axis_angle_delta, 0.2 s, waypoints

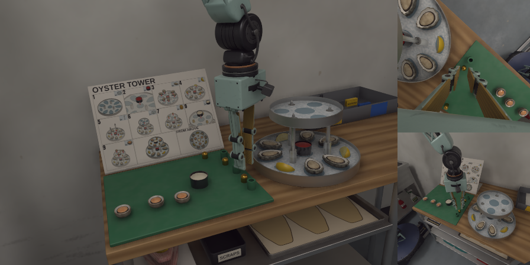R 732 345 85, 0 0 -100, -85 -52 0, 27. Base. Camera 400 -396 505, 25 89 -38, 95 -31 -9

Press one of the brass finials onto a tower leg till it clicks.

position: 0.0 -0.1 0.0
base: 0.0 0.0 0.0
